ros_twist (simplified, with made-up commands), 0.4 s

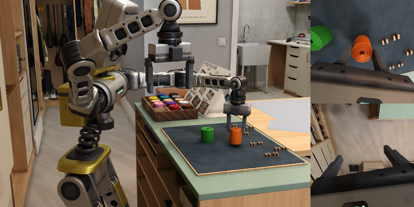R 379 -413 390, 0 0 -100, 81 59 0, 110. L 585 181 82, 0 0 -100, 97 -24 0, 53. Base. Camera 532 -1431 602, -18 95 -24, 98 19 -1

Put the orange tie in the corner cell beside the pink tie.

right_twist: {linear: {x: 0.000, y: 0.000, z: 0.000}, angular: {x: 0.00, y: 0.00, z: 0.00}}
right_gripper: {position: 0.110}
left_twist: {linear: {x: -0.090, y: 0.087, z: 0.135}, angular: {x: 0.00, y: 0.00, z: 0.00}}
left_gripper: {position: 0.050}
cmd_vel: {linear: {x: 0.000, y: 0.000}, angular: {z: 0.000}}
